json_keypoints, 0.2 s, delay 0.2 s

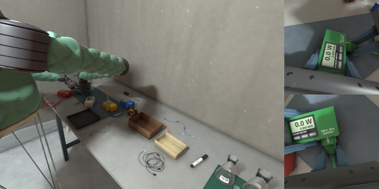R 768 259 22, 24 18 -95, 59 -81 0, 25. L 796 337 23, 44 -62 -65, -81 -59 0, 60. Base. Camera -175 -730 674, 82 36 -44, 43 -90 7
{"right": {"points": [739.2, 237.7, 136.4, 754.7, 277.0, 21.9, 781.1, 240.7, 21.8]}, "left": {"points": [742.7, 410.8, 100.8, 763.8, 313.2, 23.2, 828.4, 360.1, 22.9]}, "base": [0.0, 0.0, 0.000]}

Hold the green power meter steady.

{"right": {"points": [741.7, 239.8, 136.5, 764.5, 269.3, 22.0, 776.6, 252.6, 22.0]}, "left": {"points": [742.8, 410.3, 100.6, 767.7, 315.5, 23.1, 824.2, 356.2, 22.8]}}
